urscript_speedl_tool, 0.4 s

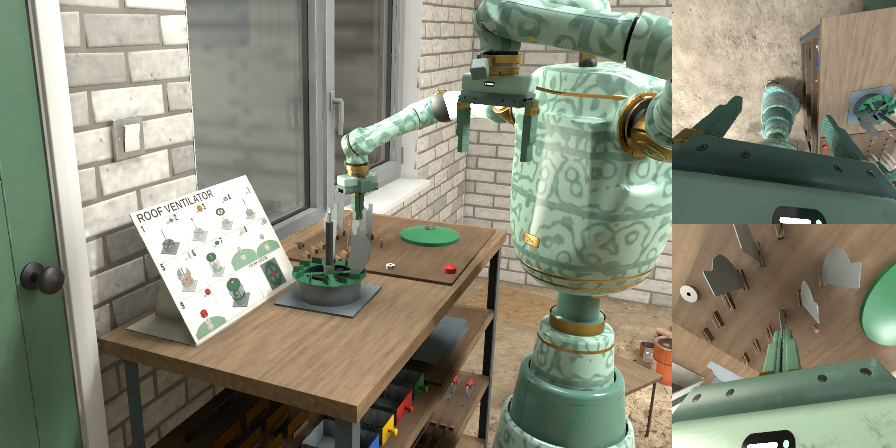R 62 513 1850, 1 100 1, 87 -1 50, 1. L 259 188 1080, 0 100 0, -69 0 72, 110. Base. Camera 621, 0 28 96, 100 0 0

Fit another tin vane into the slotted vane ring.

speedl(in_tool([-0.021, -0.035, -0.087, 0.00, 0.05, -0.09]), a=5) # right
rq_move(255) # right
speedl(in_tool([0.000, 0.000, 0.000, 0.00, 0.00, 0.00]), a=5) # left
rq_move(0) # left
set_base([0.000, 0.000, 0.000])
